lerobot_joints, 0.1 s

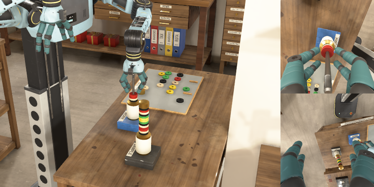R joints 171 81 -138 114 -67 115 124, 343 -379 452, 0 0 -100, 0 100 0, 112, tips 19 -66 131, 19 66 131, -19 66 131, -19 -66 131. L joints 78 -1 -89 68 79 -87 93, 470 -77 180, 0 0 -100, -92 -39 0, 32, tips 19 25 131, 19 -24 131, -19 -24 131, -19 24 131. Torso joints 871. Base. Camera 1265 -1345 953, -45 76 -47, 85 52 1
{"right_j1.pos": 171.0, "right_j2.pos": 81.4, "right_j3.pos": -138.1, "right_j4.pos": 114.5, "right_j5.pos": -66.9, "right_j6.pos": 115.2, "right_j7.pos": 123.5, "right_grip.pos": 100, "right_thumb_x.pos": 18.6, "right_thumb_y.pos": -65.9, "right_thumb_z.pos": 131.1, "right_index_x.pos": 18.6, "right_index_y.pos": 65.8, "right_index_z.pos": 131.2, "right_middle_x.pos": -18.6, "right_middle_y.pos": 65.8, "right_middle_z.pos": 131.2, "right_ring_x.pos": -18.6, "right_ring_y.pos": -65.7, "right_ring_z.pos": 131.2, "left_j1.pos": 78.3, "left_j2.pos": -1.4, "left_j3.pos": -89.0, "left_j4.pos": 68.4, "left_j5.pos": 78.7, "left_j6.pos": -86.6, "left_j7.pos": 92.8, "left_grip.pos": 29, "left_thumb_x.pos": 18.8, "left_thumb_y.pos": 24.5, "left_thumb_z.pos": 131.4, "left_index_x.pos": 18.6, "left_index_y.pos": -24.1, "left_index_z.pos": 131.3, "left_middle_x.pos": -18.6, "left_middle_y.pos": -23.9, "left_middle_z.pos": 131.1, "left_ring_x.pos": -18.6, "left_ring_y.pos": 24.0, "left_ring_z.pos": 131.4, "t1.pos": 870.6, "forward.pos": 0.0, "left.pos": 0.0, "turn_left.pos": 0.0}

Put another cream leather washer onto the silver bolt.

{"right_j1.pos": 170.9, "right_j2.pos": 81.2, "right_j3.pos": -138.1, "right_j4.pos": 114.6, "right_j5.pos": -66.7, "right_j6.pos": 115.1, "right_j7.pos": 123.7, "right_grip.pos": 100, "right_thumb_x.pos": 18.6, "right_thumb_y.pos": -65.8, "right_thumb_z.pos": 131.2, "right_index_x.pos": 18.6, "right_index_y.pos": 65.7, "right_index_z.pos": 131.2, "right_middle_x.pos": -18.6, "right_middle_y.pos": 65.7, "right_middle_z.pos": 131.2, "right_ring_x.pos": -18.6, "right_ring_y.pos": -65.7, "right_ring_z.pos": 131.2, "left_j1.pos": 79.2, "left_j2.pos": 6.9, "left_j3.pos": -87.6, "left_j4.pos": 80.8, "left_j5.pos": 79.3, "left_j6.pos": -89.1, "left_j7.pos": 96.5, "left_grip.pos": 30, "left_thumb_x.pos": 18.6, "left_thumb_y.pos": 25.1, "left_thumb_z.pos": 131.7, "left_index_x.pos": 18.6, "left_index_y.pos": -24.4, "left_index_z.pos": 131.0, "left_middle_x.pos": -18.6, "left_middle_y.pos": -24.2, "left_middle_z.pos": 130.8, "left_ring_x.pos": -18.6, "left_ring_y.pos": 24.9, "left_ring_z.pos": 131.5, "t1.pos": 870.5, "forward.pos": 0.2, "left.pos": -0.1, "turn_left.pos": 0.0}
